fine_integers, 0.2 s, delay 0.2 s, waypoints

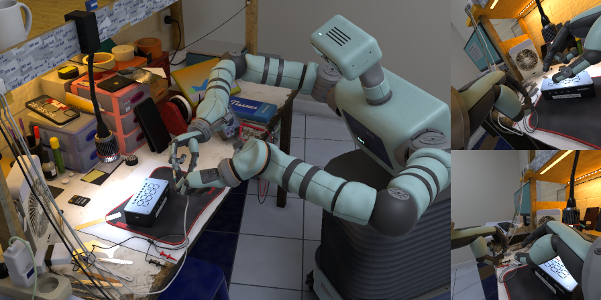R 733 24 141, 25 82 -51, 93 -4 37, 8, tips 13 25 104, 13 54 105, 6 37 62. L 748 82 105, 33 -37 -87, -94 -2 -35, 0, tips 15 -33 90, 16 -45 92, 6 -38 53. Camera 959 904 780, -30 -78 -55, -93 36 -2
73348,2352,14071,-15791,-18501,-12614,799,1250,2466,10407,1265,5386,10522,551,3665,6228,74844,8171,10524,20765,-21910,8017,0,1486,-3252,9010,1565,-4533,9162,574,-3761,5311

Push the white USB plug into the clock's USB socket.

73526,3369,13471,-15789,-18508,-12609,885,1208,2383,10426,1240,5417,10525,548,3662,6235,74788,8171,10503,20767,-21903,8022,0,1555,-3697,8809,1665,-4033,8862,571,-3764,5304
